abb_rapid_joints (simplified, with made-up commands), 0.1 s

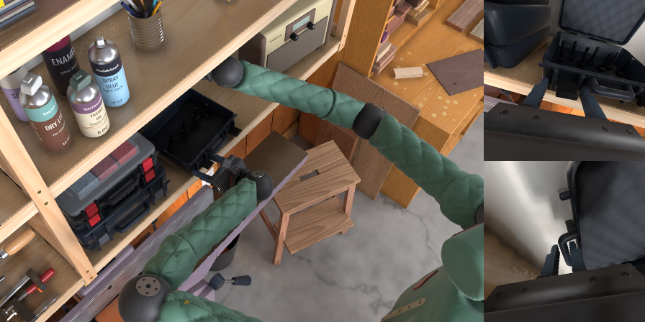R joints 67 25 -46 87 -153 39 -57, 1075 -61 1380, 91 41 -6, -6 -1 -100, 20. L joints 96 25 -113 112 -164 85 110, 851 0 1123, 93 10 -34, 10 -99 0, 62. Torso joints 796. Camera 217 595 2494, 34 -42 -84, -75 -66 2
T_ROB_R: MoveAbsJ [66.9,24.8,-46.5,86.7,-153.4,38.7,-57.5], v10, fine, tool0;
T_ROB_R: g_MoveTo 20.4;
T_ROB_L: MoveAbsJ [95.9,25.3,-113.1,111.8,-163.8,84.7,110.4], v10, fine, tool0;
T_ROB_L: g_MoveTo 61.7;
Set_torso [796.0];

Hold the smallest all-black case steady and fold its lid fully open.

T_ROB_R: MoveAbsJ [66.6,25.2,-46.3,87.5,-153.4,39.0,-57.3], v40, fine, tool0;
T_ROB_L: MoveAbsJ [96.0,25.3,-113.0,112.2,-163.7,85.0,110.4], v20, fine, tool0;
